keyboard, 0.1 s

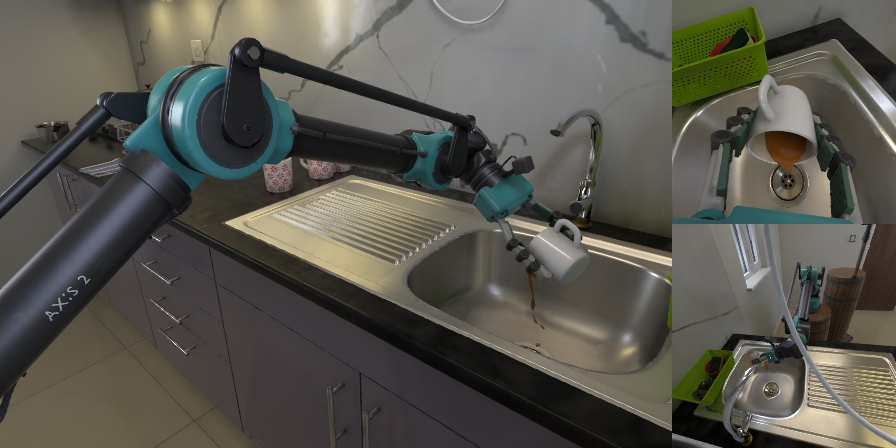R 344 359 628, 50 58 -64, -86 33 -38, 65. Camera 441, -2 41 91, 100 5 0

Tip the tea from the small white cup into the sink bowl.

> r3 w2 k3 q2 l2 x10
